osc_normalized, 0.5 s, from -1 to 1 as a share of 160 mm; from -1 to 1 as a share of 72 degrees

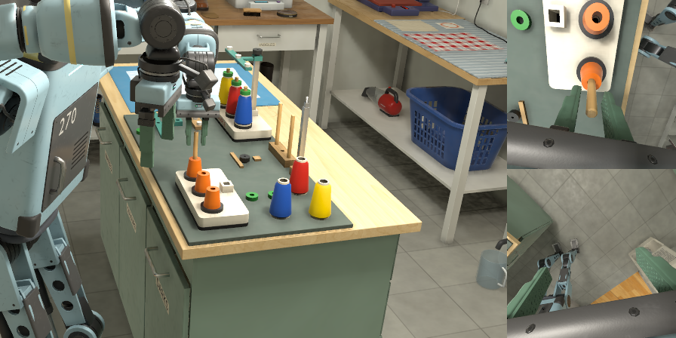R 400 -407 432, 0 0 -100, 0 -100 0, 110. L 313 263 157, 0 1 -100, -94 -33 0, 28. Base. Camera 714 -1513 936, -12 90 -42, 98 17 8

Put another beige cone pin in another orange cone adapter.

[0.000, 0.000, 0.000, 0.000, 0.000, 0.000, -1.00, 0.040, 0.071, 0.250, 0.000, 0.000, 0.000, 0.50, 0.000, 0.000, 0.000]
